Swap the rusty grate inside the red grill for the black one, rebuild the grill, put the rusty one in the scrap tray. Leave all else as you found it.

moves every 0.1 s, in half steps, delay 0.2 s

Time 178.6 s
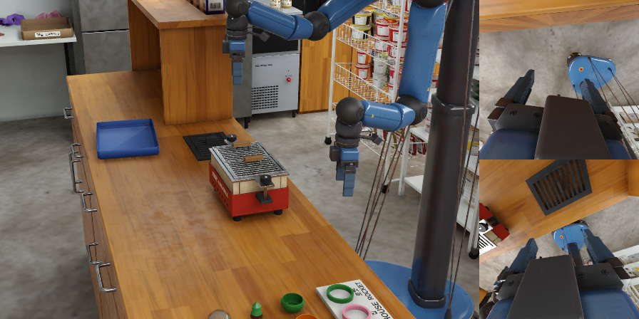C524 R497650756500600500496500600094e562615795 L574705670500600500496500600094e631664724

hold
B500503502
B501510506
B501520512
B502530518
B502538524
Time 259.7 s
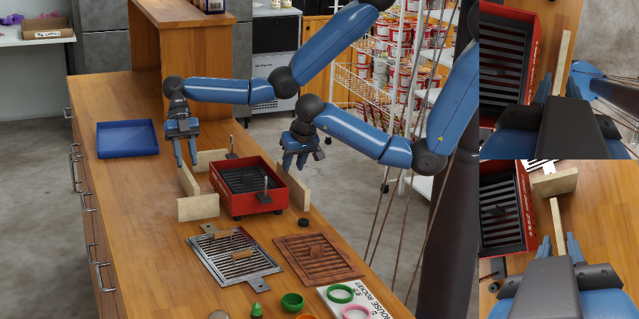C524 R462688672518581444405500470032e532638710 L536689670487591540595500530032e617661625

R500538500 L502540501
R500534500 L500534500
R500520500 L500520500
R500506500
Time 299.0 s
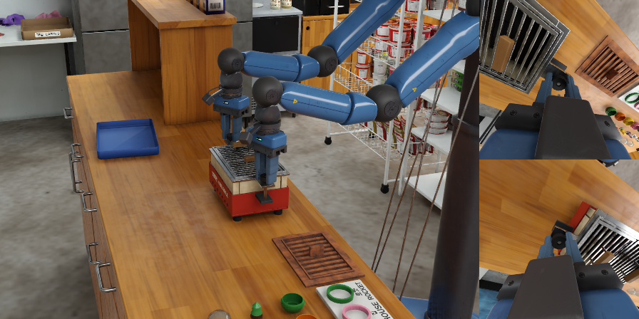C524 R493677694500600500580500440027e562628734 L516677624500600500565500424028e591633647

hold
R500492500500498500510 L502492501499498502510
R500492500500494500509 L502492501499494502508
R500492500500482500500 L500492500500484500500
R502496501500466500500 L500492500500468500500
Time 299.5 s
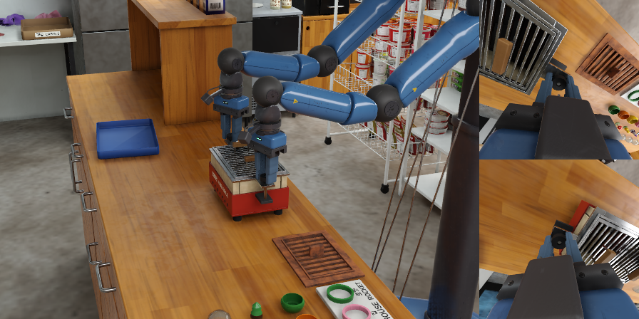C524 R493677694500600500579500438027e562628734 L516677624500600500563500423028e591633647

R504500500500432500500 L500492500499432502500
R504502500500398500500 L502500501500398500500
R502502501500384500500 L502504501500384500500
R500500500501382498500 L500502500500382500500
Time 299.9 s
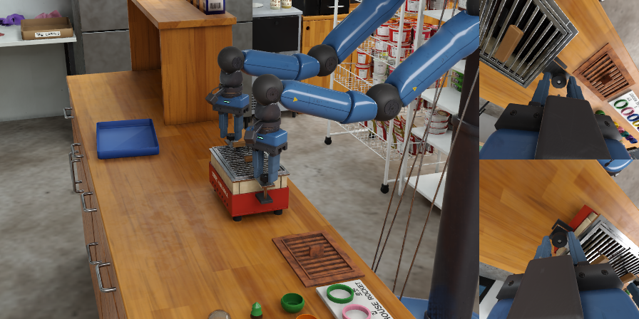C524 R493676694500600500593500463036e562628733 L516675624499600500583500444036e591632647

R500500500501382498500 L500502500500382500500
R502500501500382500500 L500502500500382500500
R502500501498382499500 L502500501502382501500
R502498501500382500500 L502498501502382501500
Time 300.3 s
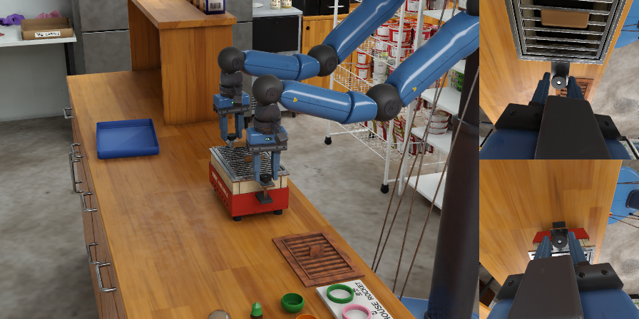C524 R493676694500600500581500558036e562628734 L516676624500600499592501539036e591632647

R502498501500382500500 L501500498500382500500
R502500501500380500500 L501500498500380500500
R499500502500382500500 L500500500500382500500
R499500502500382500500 L500500500502382501500
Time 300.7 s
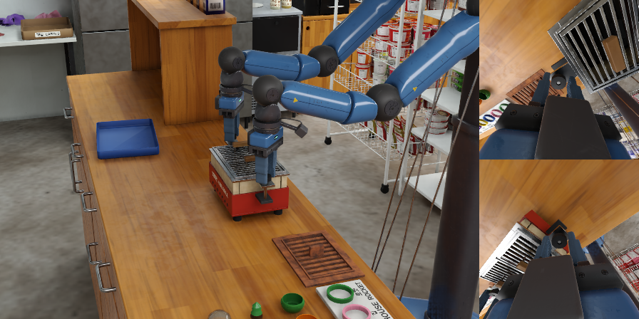C524 R494676694500600500517500599036e562628734 L516676623500600500538501593036e591632647

R500500500500380500500 L500500500502382501500
R500500500500382500500 L503500499500382500500
R500500500500382500500 L503498499500380500500
R500500500500380500500 L502498501500380500500
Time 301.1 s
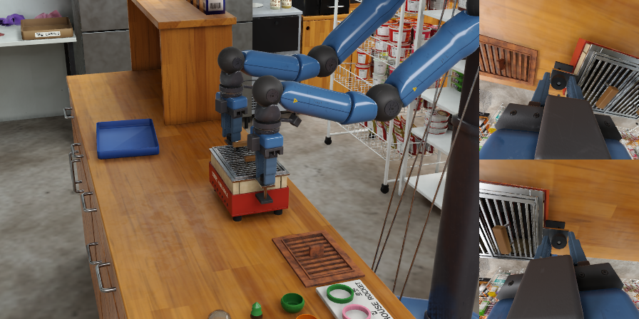C524 R493676694500600500433500574036e562628734 L516676623499600500452500588036e591632647

R502500501500380500500 L502500501502382501500
R502500501500382500500 L500500500502382501500
R500500500500382500500 L500500500500382500500
R500500500500382500500 L500500500500382500500
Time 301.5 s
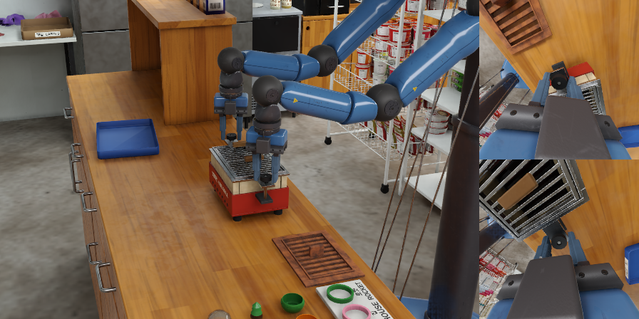C524 R493676694500600500400500494036e562628734 L516676623500600500401500517036e591632647

R500498500500382500500 L502500501500382500500
R501498498500382500500 L502500501500382500500
R501500498499382502500 L500498500500382500500
R502500501499388502500 L500500500500388500500
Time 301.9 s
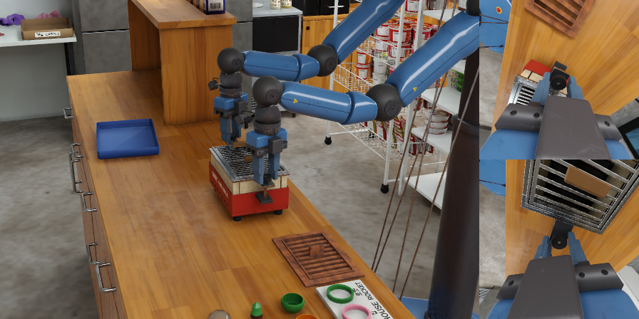C524 R493676694501600500442500419036e562628734 L516676623500600500425500434036e591632647

R502500501500432500500 L500500500500430500500
R500500500500476500500
hold
L502498501
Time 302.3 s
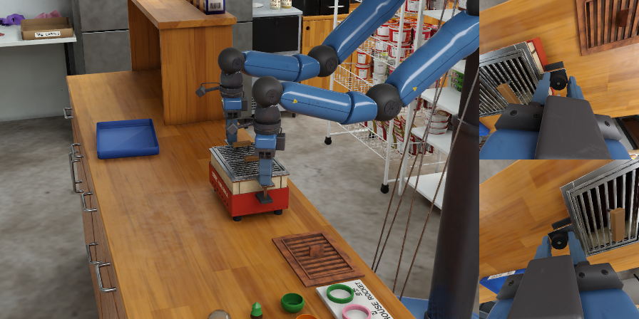C524 R493677694500600500512500401036e562628734 L516677623500600500490500400036e591632647

R502498501
hold
R502500501500500500464 L500500500500500500464
R500500500500502500500
R500500500500506500500 L500498500500504500500
R500498500500516500500 L500498500500516500500
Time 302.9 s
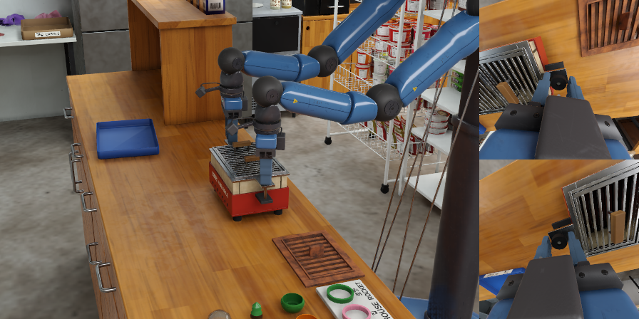C524 R493676694500600500514500401036e562628734 L516676623500600500491500400036e591632647

R502498501500532500500 L500498500499534502500
R502498501500568500500 L500498500499568502500
R500498500500602500500 L500498500500600500500
R500498500500616500500 L500498500500616500500
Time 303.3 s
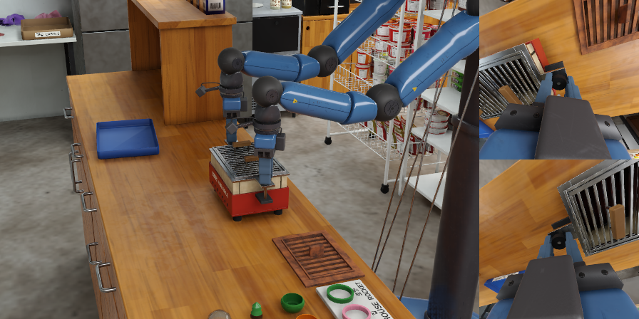C524 R493677694500600500501500400027e562628734 L516676623500600500478500402028e591632647

R500498500500618500500 L500498500500620500500
R500498500500618500500 L502498501500620500500
R500498500500618500500 L502498501500618500500
R500498500500620500500 L502498501500618500500
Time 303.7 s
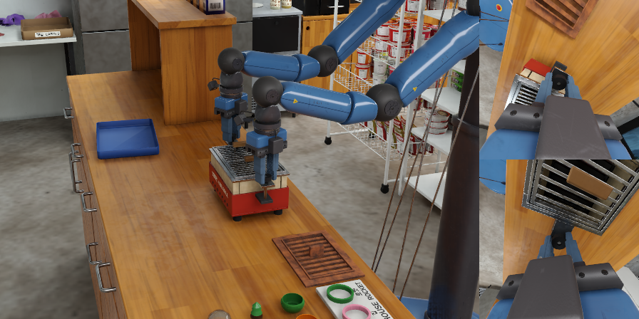C524 R493677694500600500427500431027e562628734 L516677623500600500414500449028e591632647

R500498500500620500500 L502498501500618500500
R500498500500618500500 L502498501500618500500
R500498500500618500500 L502500501500618500500
R500498500500618500500 L502500501500620500500
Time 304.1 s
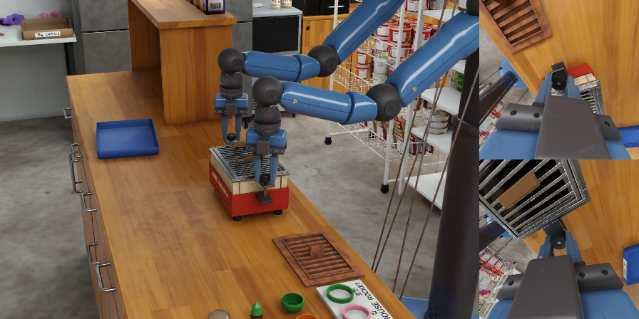C524 R493677694500600500401500514027e562628734 L516677623500600500407500535028e591632647

R500498500500618500500 L502500501500620500500
R500498500500620500500 L502500501500618500500
R500498500500620500500 L502500501500618500500
R500498500500618500500 L503498499500618500500
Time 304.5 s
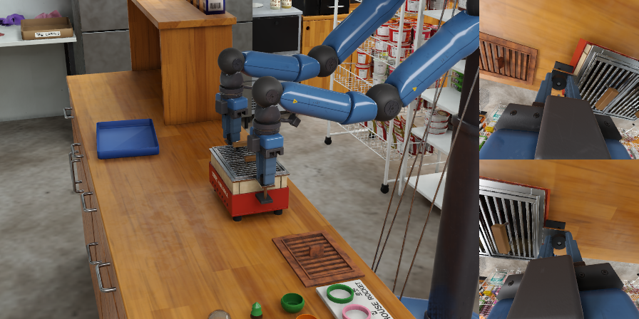C524 R493677694500600500449500586027e562628734 L516677623500600500469500595028e591632647

R500498500500618500500 L503498499500620500500
R500498500500618500500 L503498499500620500500
R500498500500620500500 L503498499500618500500
R500498500500620500500 L503498499500618500500
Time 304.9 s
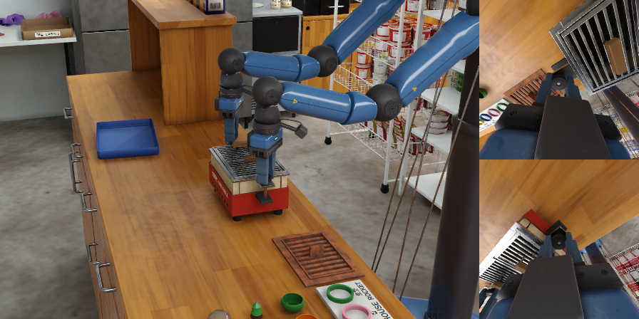C524 R493677694500600500535500594027e562628734 L516677624500600500555500583028e591632647

R500498500500618500500 L503498499500618500500
R500498500500618500500 L503498499500618500500
R500498500500618500500 L501498498500618500500
R500498500500620500500 L501498498500620500500
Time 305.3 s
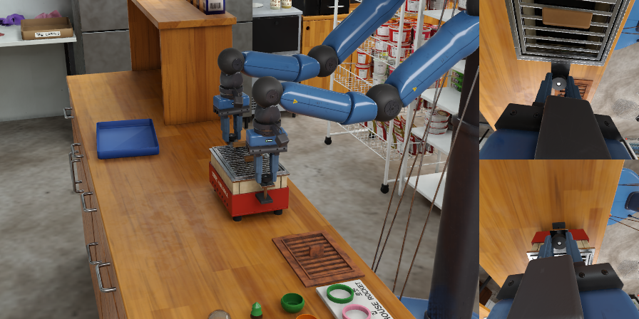C524 R493677694500600500595500531027e562628734 L516677624500600500600500509028e591632647

R500498500500610500500 L501498498500610500500
R500498500500570500500 L501498498500568500500
L501498498499524502500
hold
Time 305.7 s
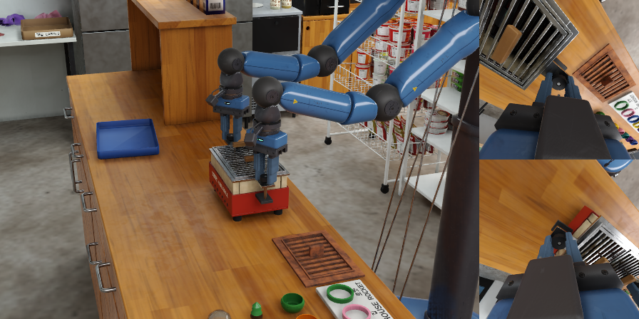C524 R493677694500600500585500447027e562628734 L516677624500600500571500430028e591632647

L500498500500500500500
hold
hold
R502498501500498500510 L501498498500498500510
